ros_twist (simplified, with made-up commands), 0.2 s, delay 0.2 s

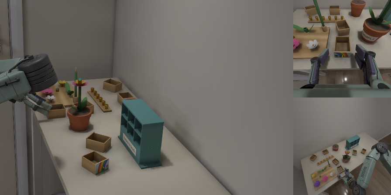R 552 382 52, 80 18 -57, 22 -98 1, 76. Base. Camera 645 -1154 746, 18 90 -39, 98 -16 8

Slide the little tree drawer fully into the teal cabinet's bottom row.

twist: {linear: {x: 0.007, y: 0.002, z: -0.019}, angular: {x: 0.00, y: 0.00, z: 0.00}}
gripper: {position: 0.046}
cmd_vel: {linear: {x: 0.000, y: 0.000}, angular: {z: 0.00}}
